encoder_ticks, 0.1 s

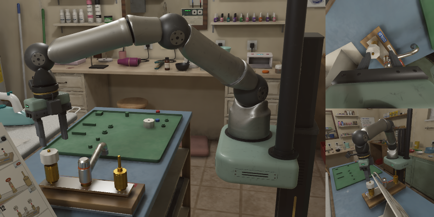R joints -47 50 -22 56 20 79 58, 562 404 166, -6 3 -100, -51 -86 0, 54. Torso joints 526. Base. Camera 48 1176 538, 24 -92 -32, -97 -24 -3
1519,2612,1803,2689,2277,2945,2712,54,526,0,0,2048

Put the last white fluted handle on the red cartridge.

1515,2544,1777,2834,2281,2881,2653,54,526,0,0,2048
